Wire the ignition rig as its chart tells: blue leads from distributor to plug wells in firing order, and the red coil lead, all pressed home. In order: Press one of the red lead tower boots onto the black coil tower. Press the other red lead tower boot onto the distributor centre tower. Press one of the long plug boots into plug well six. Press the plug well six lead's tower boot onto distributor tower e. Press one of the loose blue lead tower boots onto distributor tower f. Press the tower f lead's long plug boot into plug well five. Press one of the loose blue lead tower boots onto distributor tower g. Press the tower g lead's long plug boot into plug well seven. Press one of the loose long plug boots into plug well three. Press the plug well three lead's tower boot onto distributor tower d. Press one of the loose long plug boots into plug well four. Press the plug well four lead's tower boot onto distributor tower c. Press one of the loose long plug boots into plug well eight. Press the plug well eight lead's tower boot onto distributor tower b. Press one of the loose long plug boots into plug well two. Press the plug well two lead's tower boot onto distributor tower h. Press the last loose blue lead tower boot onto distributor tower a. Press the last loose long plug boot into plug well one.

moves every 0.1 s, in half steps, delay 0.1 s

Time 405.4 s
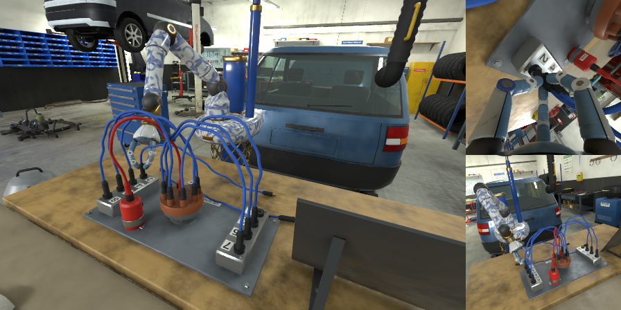C523 R418582413500577437491437423011t500490643i515506645m487507645e421469501

R500502498t500497500i501501499
R500496498t500496501i501501499m499501499
R500494500
Rt500498501i500501500
R500498502
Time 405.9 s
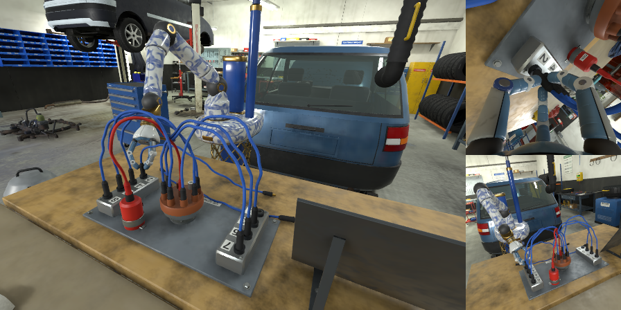C523 R418582412500578437491437423016t500487643i517507645m485508644e422469502

R501496506
R500494512
R500490522
R501484531
R512480537503502496500t500497501i500501501m499501501
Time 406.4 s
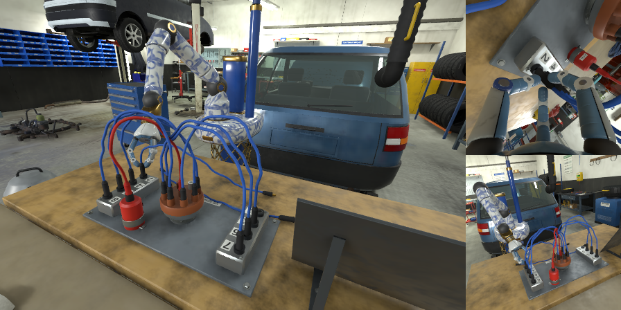C523 R418580416500578437491437423017t500486643i517508645m485508644e422466506

R524478537506506491500t500495502i501502501m497502501
R543480530509512483500t500494503i502502502m497502502
R564484518514516476500t500495502i502502501
R587492501520522469500
R606500489525528464500m499501500
